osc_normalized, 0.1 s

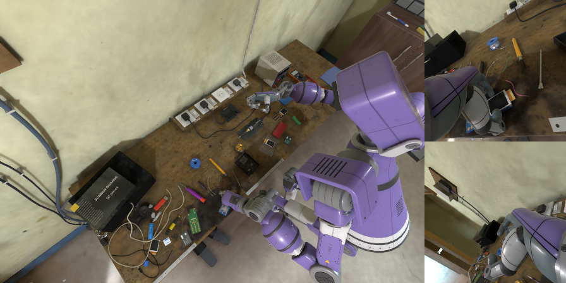R 500 9 858, -44 90 -3, 90 44 0, 26, tips 16 18 107, 16 75 108, 6 44 74, -10 41 66. L 286 355 652, 2 -2 -100, -94 -34 -1, 17, tips 17 -24 107, 17 -68 108, 6 -45 63, -10 -42 56. Camera 265 573 1618, 29 -34 -90, -66 -75 7

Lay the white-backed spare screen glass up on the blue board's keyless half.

[0.000, 0.000, 0.000, 0.000, 0.000, 0.000, 0.46, 0.000, 0.000, 0.000, 0.000, 0.000, 0.000, 0.000, 0.000, 0.000, 0.000, 0.000, 0.000, 0.000, 0.000, 0.000, 0.000, 0.000, 0.000, 0.62, -0.006, 0.006, 0.000, -0.001, -0.013, 0.000, 0.000, 0.000, 0.000, 0.000, 0.000, 0.000]
